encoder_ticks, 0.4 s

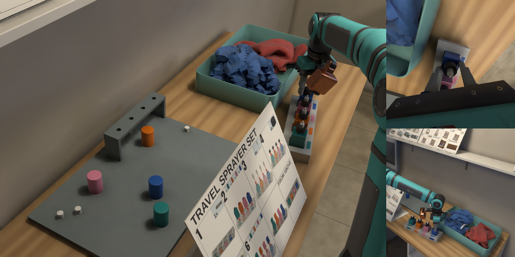R joints 50 9 98 0 73 168, 496 -518 97, 0 0 -100, -62 -79 0, 40. Base. Camera 78 595 824, 49 -61 -63, -75 -66 5
2617,2148,3165,2051,2876,3960,40,0,0,2048

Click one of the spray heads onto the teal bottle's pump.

2602,2133,3127,2050,2930,3962,40,0,0,2048
